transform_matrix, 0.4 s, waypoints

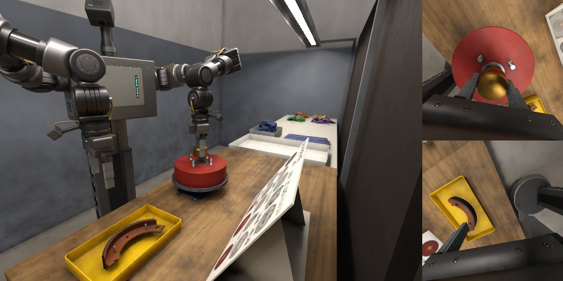R 479 -199 172, 0 0 -100, -100 -1 0, 110. L 478 166 162, 0 0 -100, 87 -49 0, 57. Base. Camera 1054 -337 425, -69 67 -27, 69 72 2
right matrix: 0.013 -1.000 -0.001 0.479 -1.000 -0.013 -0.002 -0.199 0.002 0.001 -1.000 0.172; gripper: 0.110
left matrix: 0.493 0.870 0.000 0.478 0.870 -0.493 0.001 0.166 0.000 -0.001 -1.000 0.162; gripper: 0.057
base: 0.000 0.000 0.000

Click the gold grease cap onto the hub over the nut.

left matrix: 0.494 0.869 0.000 0.478 0.869 -0.494 0.001 0.166 0.001 0.000 -1.000 0.144; gripper: 0.047
